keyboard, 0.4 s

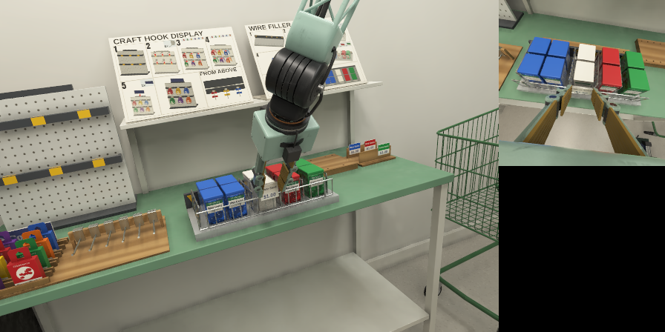R 20 309 746, -18 82 55, 95 0 32, 53. Base. Camera 425, -4 32 95, 99 12 0

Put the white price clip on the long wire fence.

> a2 f1 w7 x9
